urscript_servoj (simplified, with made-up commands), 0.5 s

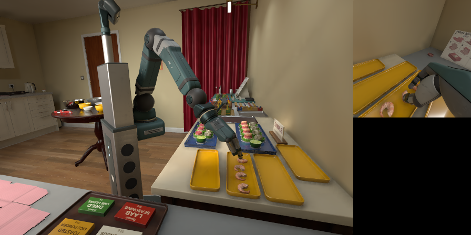R joints 86 23 116 -5 43, 133 -579 58, 43 -23 -87, -49 -87 -1, 7, tips 15 31 125, 15 62 125, 6 44 74. Torso joints 519. Base. Camera -321 -916 314, 53 82 -23, 83 -55 -4
servoj([1.5033, 0.4054, 2.0315, -0.0867, 0.7518])
rq_move(236)
set_thumb([0.015, 0.031, 0.125])
set_index([0.015, 0.062, 0.125])
set_middle([0.006, 0.044, 0.074])
set_torso([0.519])
set_base([0.000, 0.000, 0.0000])

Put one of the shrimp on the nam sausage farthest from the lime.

servoj([1.5583, 0.4991, 1.9718, -0.1654, 0.8220])
set_middle([0.006, 0.043, 0.074])
set_base([0.000, 0.000, -0.0003])
